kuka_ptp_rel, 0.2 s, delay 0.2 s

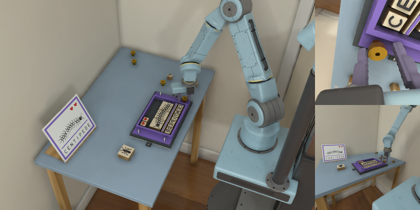R joints 41 34 30 134 -54 26 -100, 409 -106 48, 0 0 -100, 84 54 0, 35. Torso joints 461. Base. Camera 34 1140 1331, 27 -64 -72, -92 -39 0

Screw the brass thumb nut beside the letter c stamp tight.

PTP_REL {A1 -0.32, A2 -0.09, A3 -0.28, A4 0.04, A5 0.28, A6 -0.15, A7 0.79}
GRIP(0.0)
